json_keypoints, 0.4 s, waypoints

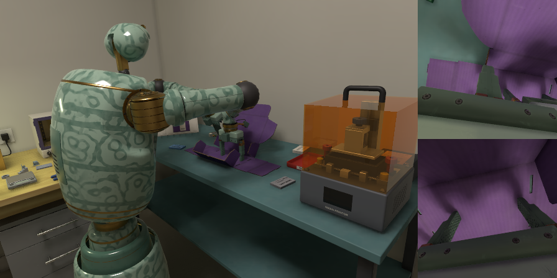R 549 -47 15, 0 0 -100, 13 -99 0, 107. L 586 86 91, 42 5 -91, 9 -100 -2, 0. Base. Camera -166 -934 435, 53 80 -28, 82 -57 -7
{"right": {"points": [548.4, -46.8, 134.8, 540.4, 16.2, 14.7, 557.0, -109.9, 14.8]}, "left": {"points": [535.2, 79.5, 199.3, 586.5, 75.8, 90.4, 584.7, 95.7, 90.7]}, "base": [0.0, 0.0, 0.000]}

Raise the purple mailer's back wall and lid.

{"right": {"points": [548.2, -48.3, 150.0, 543.3, -15.3, 29.6, 552.4, -84.0, 30.4]}, "left": {"points": [526.3, 78.5, 182.7, 575.9, 74.5, 73.1, 574.1, 94.6, 73.4]}}
